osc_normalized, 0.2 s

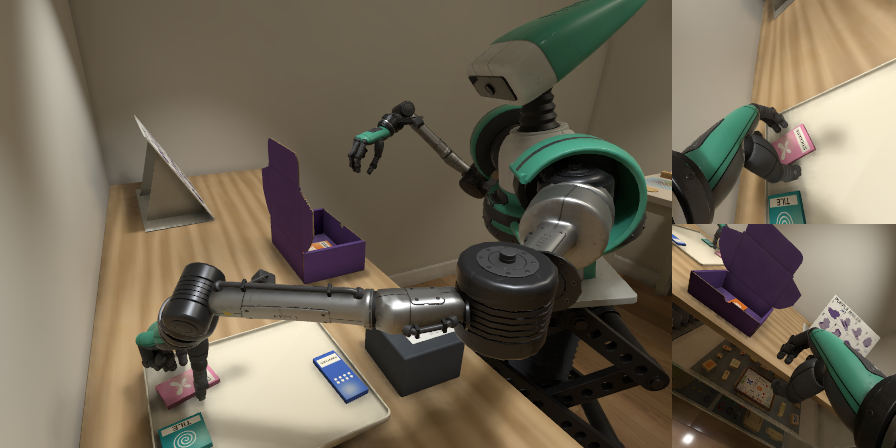R 448 -331 145, 20 21 -96, 73 63 28, 33, tips 15 23 124, 24 71 126, 6 71 125, -9 40 66, -22 39 60. L 626 429 26, 2 0 -100, -79 61 -1, 65, tips 15 -7 125, 24 -87 125, 6 -87 125, -10 -40 66, -21 -39 59. Base. Camera 332 855 475, 15 -91 -39, -99 -17 1

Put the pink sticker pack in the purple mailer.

[0.000, 0.000, 0.000, 0.000, 0.000, 0.000, 0.33, 0.000, 0.000, 0.000, 0.000, 0.000, 0.000, 0.000, 0.000, 0.000, 0.000, 0.000, 0.000, 0.000, 0.000, 0.000, -0.005, 0.001, -0.044, 0.000, 0.000, 0.000, -0.38, 0.000, 0.000, 0.000, 0.000, 0.000, 0.000, 0.000, 0.000, 0.000, 0.000, 0.000, 0.000, 0.000, 0.000, 0.000, 0.000, 0.000, 0.000]
